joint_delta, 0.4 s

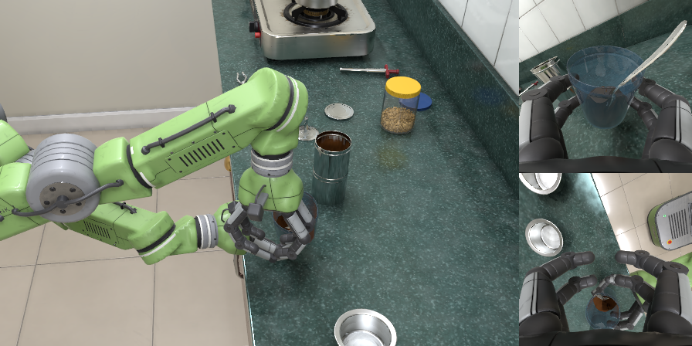R joints -2 52 46 17 102 159 -49, 662 -207 171, -3 -13 -99, -93 37 -2, 24, tips 18 -20 131, 18 20 131, -18 20 131, -18 -20 131. L joints -38 18 26 54 90 59 -55, 724 -66 91, 98 18 -11, 13 -91 -39, 71, tips 18 43 146, 18 -44 146, -18 -42 146, -18 42 146. Torso joints 661. Camera 572 -867 864, 9 77 -63, 99 -11 0

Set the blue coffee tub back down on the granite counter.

R594505479535633468590499t500500500i500500500m500501500r500500500 L544572479449645425585485t500480497i500529495m500529494r500470494 T496
